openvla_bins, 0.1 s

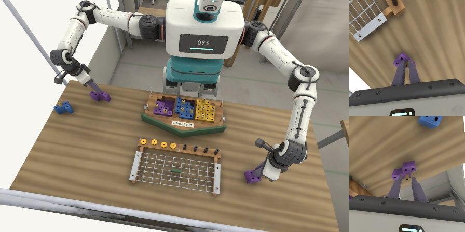R -411 -148 989, 16 33 93, -68 -65 35, 33. L 363 242 816, -3 50 87, 53 -72 44, 13. Base. Camera 878, 4 -50 -87

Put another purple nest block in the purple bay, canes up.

128 130 131 128 128 128 52 128 128 128 128 128 128 0 128 128 128
